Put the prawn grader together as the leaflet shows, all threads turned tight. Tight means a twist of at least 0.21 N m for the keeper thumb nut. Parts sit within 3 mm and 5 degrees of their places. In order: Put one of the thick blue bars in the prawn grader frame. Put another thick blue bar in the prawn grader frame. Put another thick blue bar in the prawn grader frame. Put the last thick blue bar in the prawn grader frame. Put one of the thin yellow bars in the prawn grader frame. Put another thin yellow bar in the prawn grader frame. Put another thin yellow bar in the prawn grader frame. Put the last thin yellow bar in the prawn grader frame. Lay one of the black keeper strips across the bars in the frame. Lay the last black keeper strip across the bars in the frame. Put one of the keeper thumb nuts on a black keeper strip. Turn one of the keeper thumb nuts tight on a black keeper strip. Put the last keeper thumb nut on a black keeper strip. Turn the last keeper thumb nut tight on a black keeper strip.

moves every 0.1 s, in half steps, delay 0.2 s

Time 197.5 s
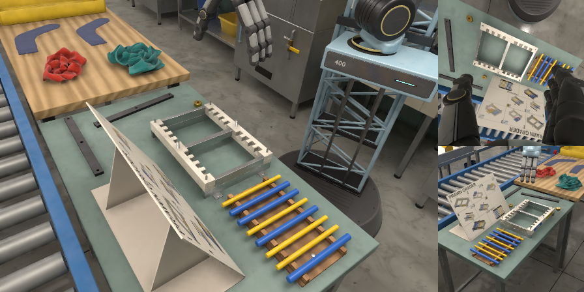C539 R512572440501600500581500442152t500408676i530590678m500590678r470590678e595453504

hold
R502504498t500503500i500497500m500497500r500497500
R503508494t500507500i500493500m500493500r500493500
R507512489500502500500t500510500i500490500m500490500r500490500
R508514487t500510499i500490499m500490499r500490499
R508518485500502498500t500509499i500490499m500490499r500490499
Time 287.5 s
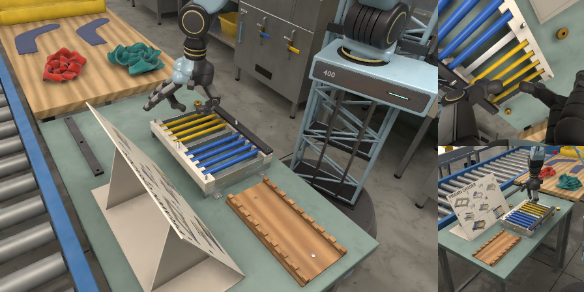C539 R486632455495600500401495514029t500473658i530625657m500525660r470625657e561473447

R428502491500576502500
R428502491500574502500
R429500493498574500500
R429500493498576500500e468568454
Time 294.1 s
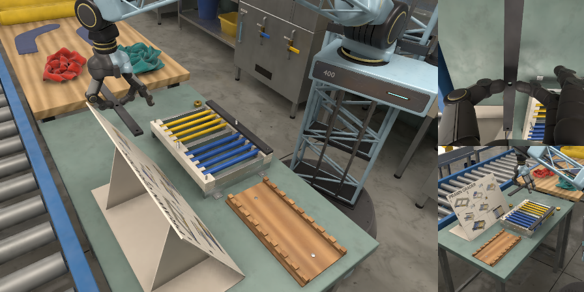C539 R435633459503600502582497557018t500477658i530595676m500518661r470594676e532522422

R602500460500500498500e577460455
R599500455
R599502453
R596502451
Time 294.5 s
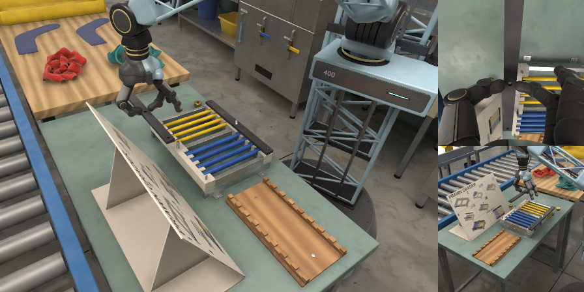C539 R457633452502600501582497557018t500477658i530595676m500518661r470594676e548512413

R594500451e580472467
R589500454
R576502462
R561504470
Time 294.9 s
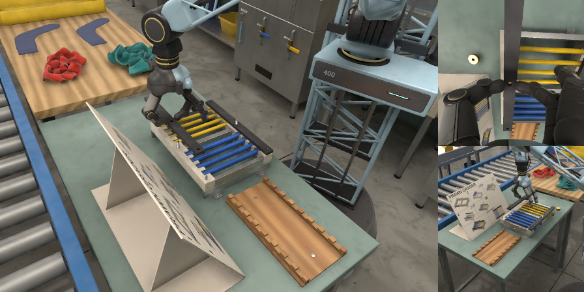C539 R478633442503600502582497557018t500477658i530595676m500518661r470594676e565504406

R542512478
R526518486
R511514494
hold
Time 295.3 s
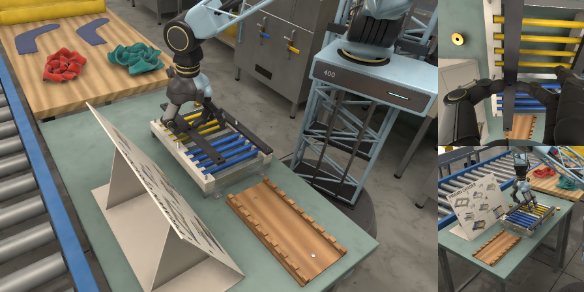C539 R490635436503600502582497557018t500477658i530595676m500518661r470594676e577500402

hold
R498498500
R487500492
R473500481
R467502476
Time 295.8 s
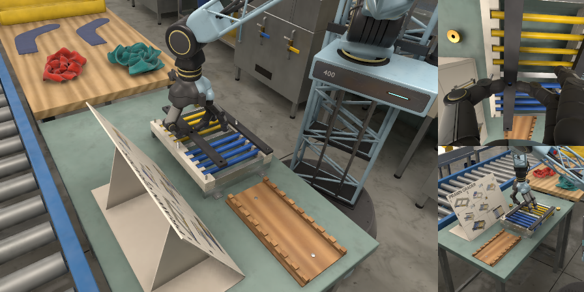C539 R490636435503600502582496557018t500477658i530595676m500518661r470594676e577501402

R467502476502498500500
R471500482e490524489
R480500485
hold
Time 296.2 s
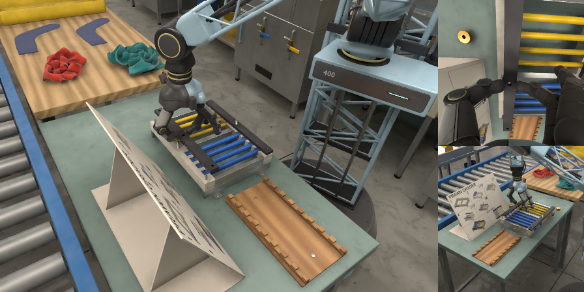C539 R484637431504600503582495558018t500477658i530595676m500518661r470594676e574504401

R498500498
hold
hold
R500500502
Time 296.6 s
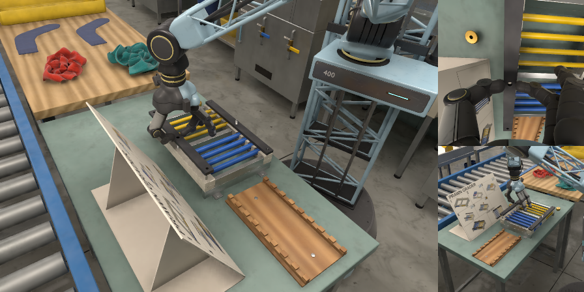C539 R481637429504600503581495558018t500477658i530595676m500518661r470594676e573507399

R500502502500502500500
R500506500
R500506500
R500506500
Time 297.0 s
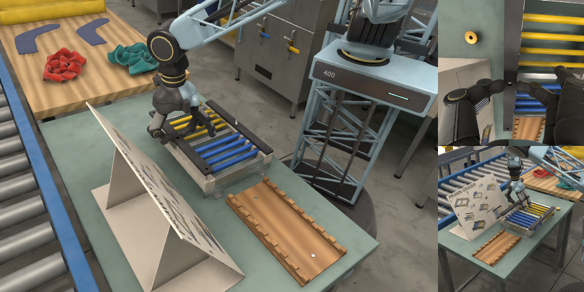C539 R481638429504600503582495557018t500477658i530595676m500518661r470594676e573507399

R500506502
R500508500
R500508500
R500508500
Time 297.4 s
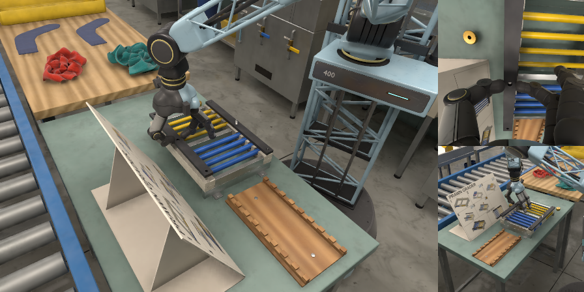C539 R481639429504600503582495557018t500477658i530595676m500518661r470594676e572508399

R500508500
R500508500
R500508500
R500510500502500498500
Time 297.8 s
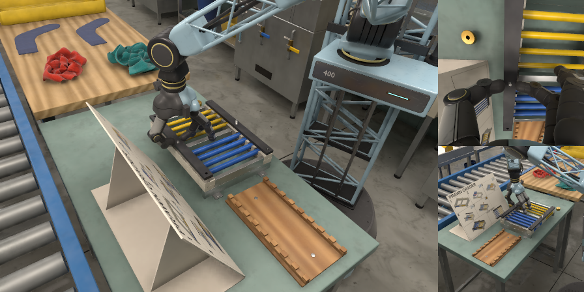C539 R481641429504600503582495557018t500477658i530595676m500518661r470594676e572509399

R500510500503500496500
R500510498
R498508500502500498500
R500506500
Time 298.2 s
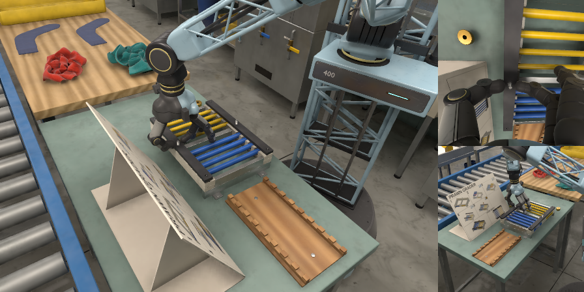C539 R481643429506600504582493557018t500477658i530595676m500518661r470594676e570511398

R500504500
Rt500507497m500486492
R500504500
hold
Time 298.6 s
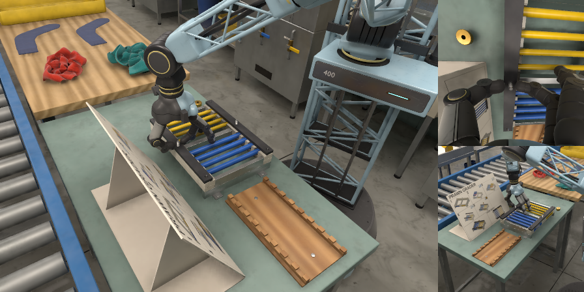C539 R481644429506600505582492557018t500477658i530595676m500518661r470594676e570512398

hold
Rt500505498m500490495
Rt500501500m500497499
Rt500499500m500501500
hold
Rt500498500m500502500
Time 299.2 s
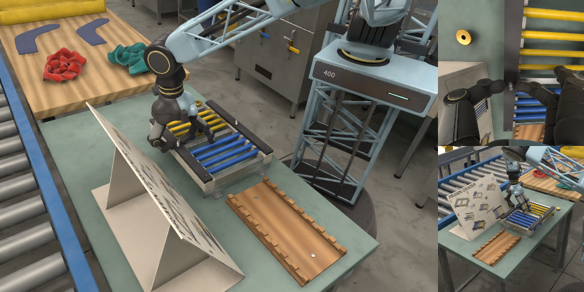C539 R481644429506600505582492557018t500477658i530595676m500518661r470594676e569512398

hold
Rt500496500m500504500
Rt500496500i500507497m500506500r500507497
Rt500498500i500521488r500521488
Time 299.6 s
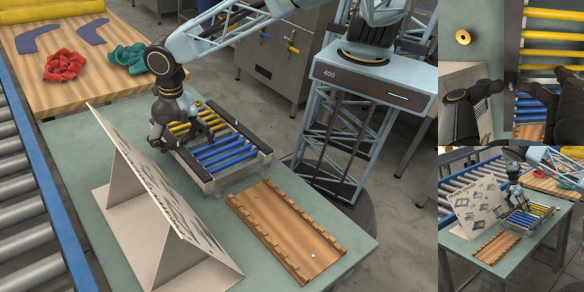C539 R481645429507600505582492557021t500475658i530595676m500520661r470595676e569513398

Ri500521487m500503499r500519489
Ri500517488r500518488
Ri500512491r500512490
R500498500i500508494r500508493
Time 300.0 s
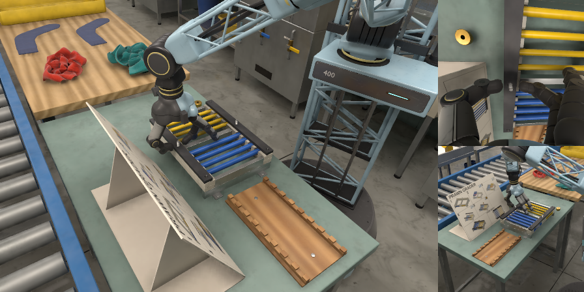C539 R481645429507600505582492557029t500472658i530612667m500525661r470611667e569513398

R500484500r500505496
R500466502i500501499
R501448504497500504500i500501499
R500442512495500507500
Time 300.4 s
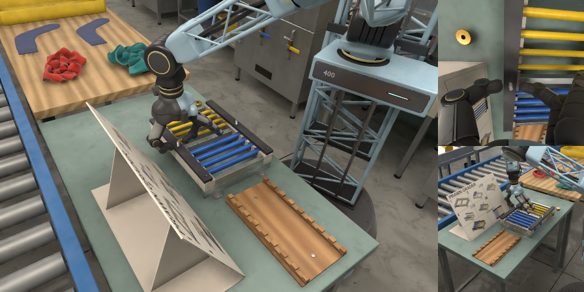C539 R481644429506600505582492557030t500472658i530624658m500525660r470624658e570512398

R494454529493500509500e509460521
R489476540495500507500
R492492529497500504500
hold
